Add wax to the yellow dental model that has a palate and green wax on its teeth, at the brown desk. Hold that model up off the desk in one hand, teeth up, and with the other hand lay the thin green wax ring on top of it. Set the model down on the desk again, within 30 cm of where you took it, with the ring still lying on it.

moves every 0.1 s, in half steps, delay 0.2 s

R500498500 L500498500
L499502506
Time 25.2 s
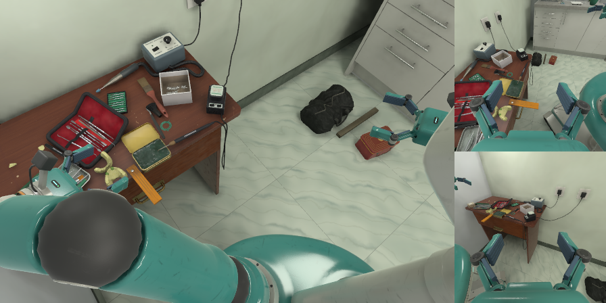C561 R591638355415521548548496587096e636581271 L444640319559538571576503436096e469578269

L497508516498502502500
L495520532495504505500
L493534550494504507500
L494546566492506508500
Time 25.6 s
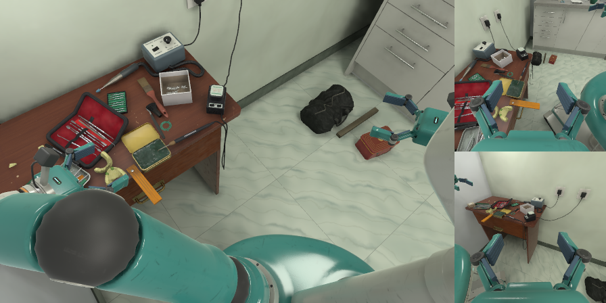C561 R591638355415521548548496587096e636581271 L443643323559540570575503434096e467579270

L495554577490506508500
L498556584490506510500
L501556586490508510500
L505556587490508510500
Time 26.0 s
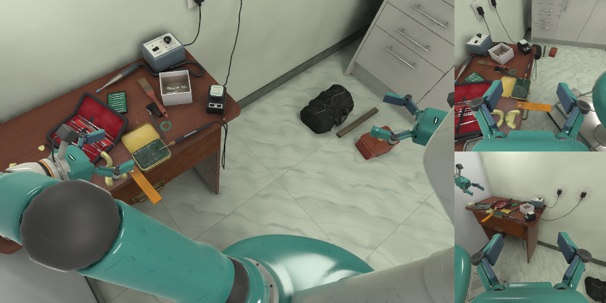C561 R591638355415521548549496587096e636581271 L443655339560549563572503430096e459584276

L510556586490506510500
L516554585489506512500
L520554586489506512460
L524554585490506510460
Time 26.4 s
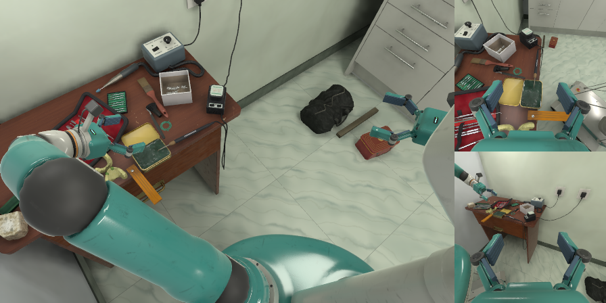C561 R591638355415521548549496587096e636581271 L444666356560557556567502426096e454589284

L526552584490506508460
L528552578492506508460
L530554570494504509460
L527554555494502507472
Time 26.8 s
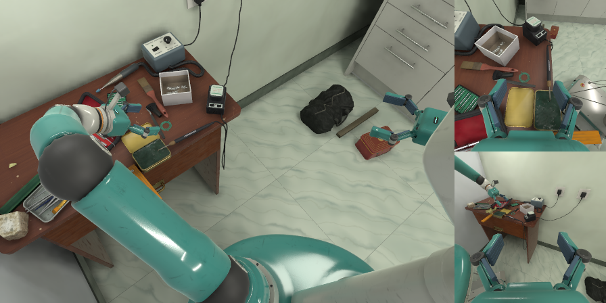C561 R591638355415521548549496587096e636581271 L450678375559565548563500422078e451597297

L520548537497502505500
L512536521
L506524510
L504512501
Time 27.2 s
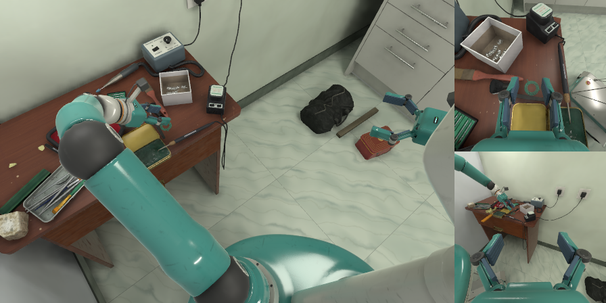C561 R591638355415521548549496587096e636581271 L455689386557569544561500421043e450606308

L502504498
hold
hold
hold
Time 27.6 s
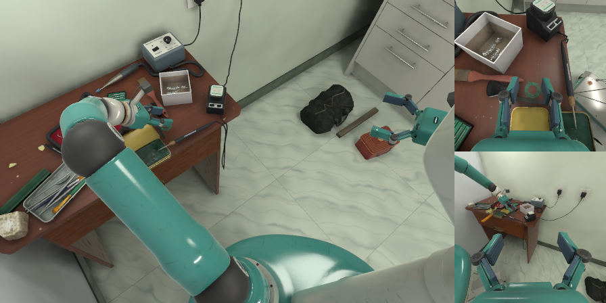C561 R591638355415521548548496587096e636581271 L456692386557569544561500421043e450608310

hold
L498494498
hold
hold
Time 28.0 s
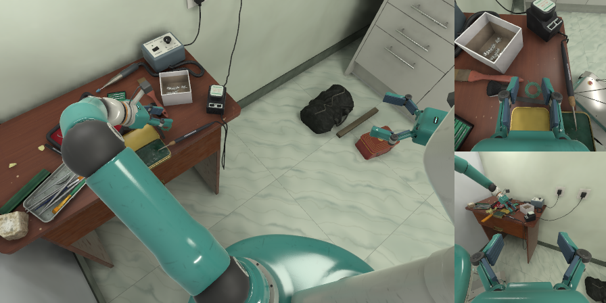C561 R591638355415521548548496587096e636581271 L456692386557569544561500421043e450608310

L500498498498500500500
L503504497
L503512495500498500500
L504520493
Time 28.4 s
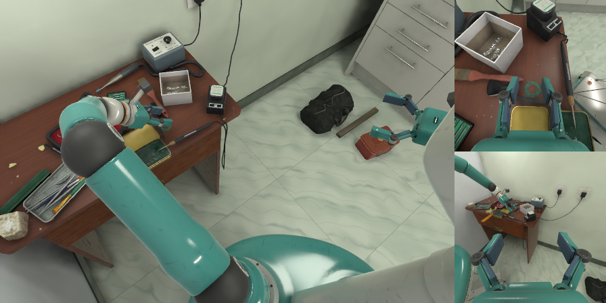C561 R591638355415521548548496587096e636581271 L456692386557570544561500421043e450607310

L504524493500498500500
L503522495
L500516498
L500510500
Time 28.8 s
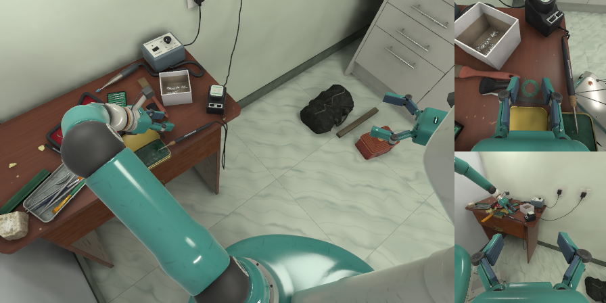C561 R591638355415521548548496587096e636581271 L457697385556570544562500422043e449609310

L500506500
L500506498
L500508498
L500508500498500500490
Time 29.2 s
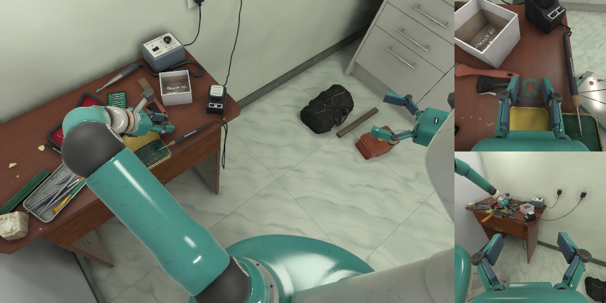C561 R592638355415521548548496587096e636581271 L457698385556569545562500422043e449610311

L500508500498500500490
L500508498498500502490
hold
L500510498498500500490
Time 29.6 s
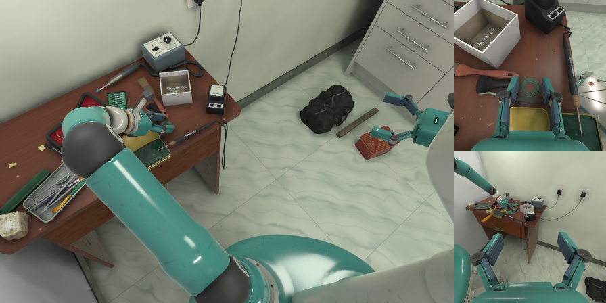C561 R592638355415521548548496587096e636581271 L457698385557569545562500422041e448610311

L502510498498500500490
L502510498498500500490
L502510498498500502490
hold
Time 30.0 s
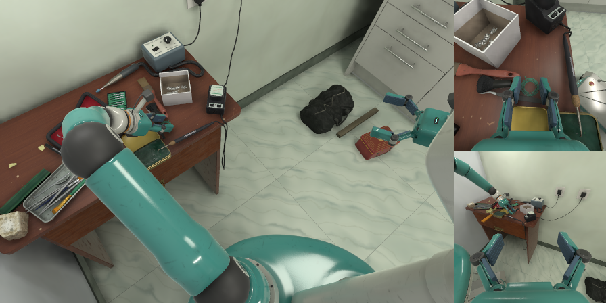C561 R592638355415521548548496587096e636581271 L456698385556569545562500422035e448610311

hold
hold
hold
R495500503496498501500 L502506500
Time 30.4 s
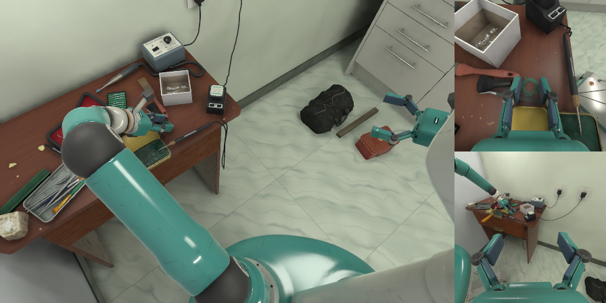C561 R592638355415521548548496587096e636581271 L456698385556569545563500422034e449610311

R488500508491496502500 L502502500
R479504512485494503500 L502492498
R472506516478492505500 L500478498500500498500
R467508519472490506500 L500460500506500493500
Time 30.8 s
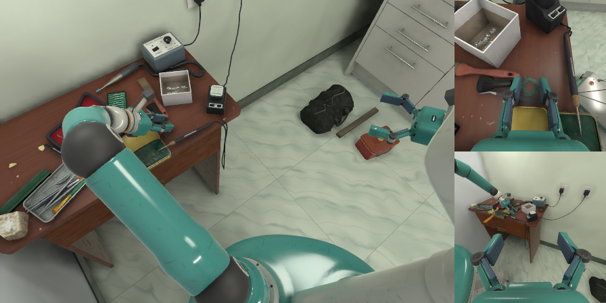C561 R590638356414522545547501588096e636582272 L457698385556570545563500422034e449610311

R460508522468488507500 L500452500511498488500
R456510523467488509500 L498454498516496483500
R456510521467488509500 L497458495521496480500
R457508519468486507500 L497458495526496477500
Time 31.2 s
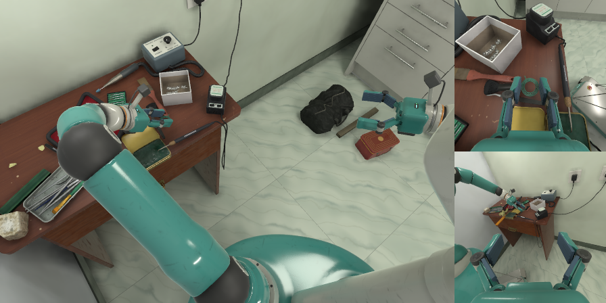C561 R582641361409526533539523589096e635584281 L457690385560564549563500423034e449607309

R455510519468486507500 L499458496526494475500
R453510518465488509500 L498458498526494475500
R453508518465488509500 L497458497526494475500
R451508516468488507500 L497460495524494475500
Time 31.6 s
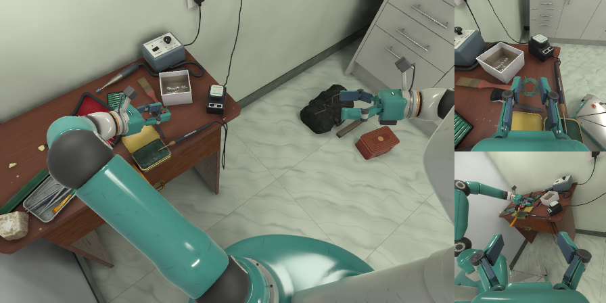C561 R571644366405526514526550582096e631590296 L456680384567540563567503426034e446607304

R449510515468488507500 L497460495524496475500
R450510513467488509500 L499460496526496475500
R450508513467488509460 L503460495526494475500
R450508512467488509460 L519460490524494477500
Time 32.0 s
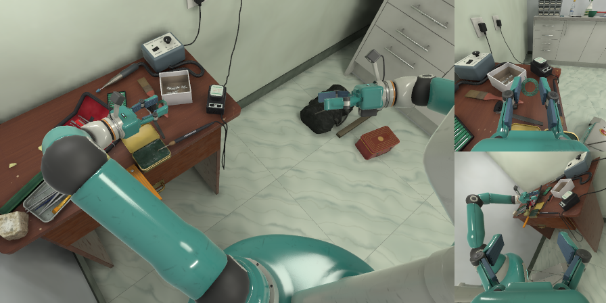C561 R560646370403522498515571569096e625598308 L456672383569514571571504430034e443609303

R449508509467488509460 L534462485523496479500
R447508509467488509460 L556464480523496479500
R445506508468488507460 L575466474521496478500
R445508506468488507500 L587468468521496480500
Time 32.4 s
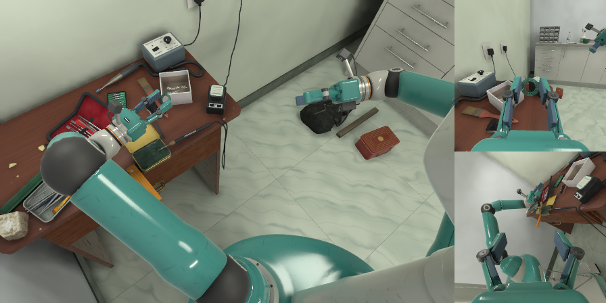C561 R550648372402515486505585552081e620604316 L461665381567493574574504433034e443610303

R445508506467488509500 L589468460521496480500
R444508504467488509500 L588466456521496480500
R444506502465488509500 L584466453523498480500
R442506502465488509500 L574470455520498482500
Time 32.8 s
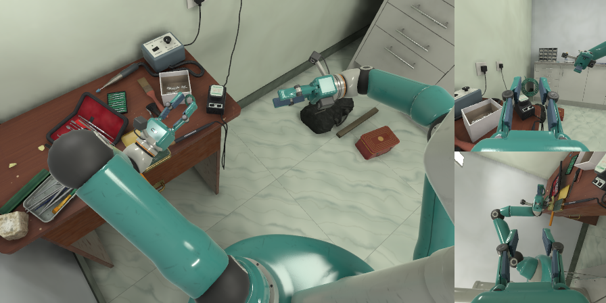C561 R538651374404504474496596529047e610615325 L480658373561471574577502437034e446607305

R442508502467488509500 L560474460518498484500
R441508499468488507500 L543480471513498488500
R441506497468488507500 L529488480508500493500
R442504495472490508500 L513494488505502497500
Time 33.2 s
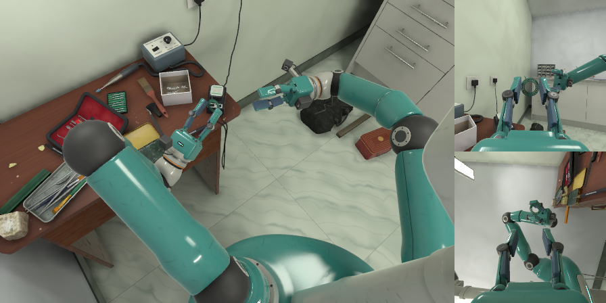C561 R525653374407490465488599503047e600627331 L495652364554453570579500439034e449609311

R443502491476492507500 L503496497
R449498489483494504500
R458494487489496504500
R470492489
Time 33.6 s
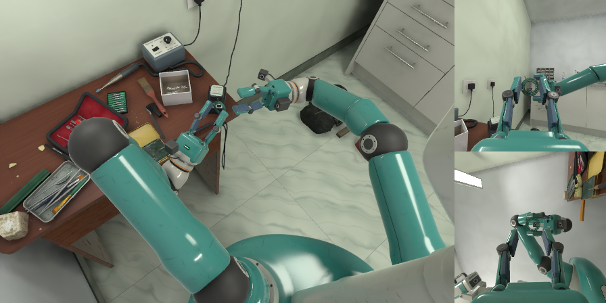C561 R512654373411478461484597482047e589637334 L497652363553450569579500439034e450610313

R481494492
R493496496
R498496498
hold
